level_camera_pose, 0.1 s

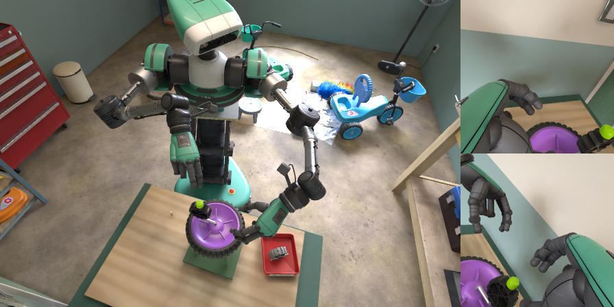R -83 607 399, 9 94 -33, 25 -34 -91, 45, tips 15 17 124, 24 77 125, 6 77 126, -10 40 66, -22 39 59. L 49 665 296, -73 64 24, 31 0 95, 59, tips 15 -10 124, 24 -84 125, 7 -84 126, -10 -40 66, -21 -39 60. Base. Camera 1018, 3 78 63, 100 -3 0
R479652350509594467525466409045t500500500i500500500m500500500r500500500l500500500 L512666324427564524531500595059t500500500i500500500m500500500r500500500l500500500 B500500500

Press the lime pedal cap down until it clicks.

done
